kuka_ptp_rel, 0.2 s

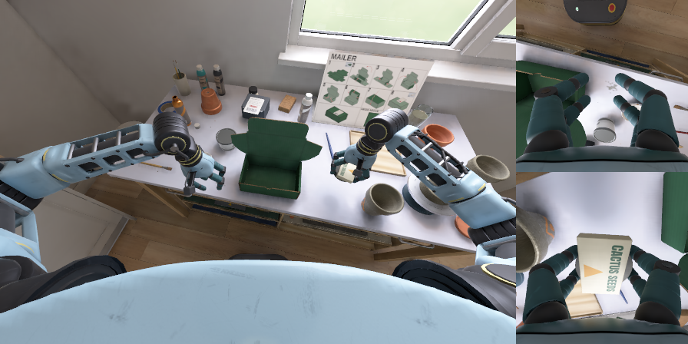R joints 28 58 -36 109 63 -96 -30, 431 -307 868, 0 0 -100, 43 90 0, 58, tips 19 -35 131, 19 40 131, -19 42 131, -19 -37 131. L joints 63 58 -76 128 -104 84 158, 365 150 909, 0 -14 -99, 0 99 -14, 35, tips 18 25 131, 19 -26 131, -19 -25 131, -19 26 131. Torso joints 711. Base. Head 1 60. Camera 120 0 1394, 50 1 -86, 1 -100 0

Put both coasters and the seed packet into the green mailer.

R: PTP_REL {A1 1.56, A2 -1.75, A3 -1.02, A4 -1.26, A5 -0.61, A6 -0.77, A7 -1.69}
R: GRIP(44.0)
L: PTP_REL {A1 0.01, A2 0.05, A3 0.00, A4 0.18, A5 -0.04, A6 0.02, A7 0.12}
L: GRIP(34.4)
SET_base({forward 2.7, left 7.9, turn_left -1.88})
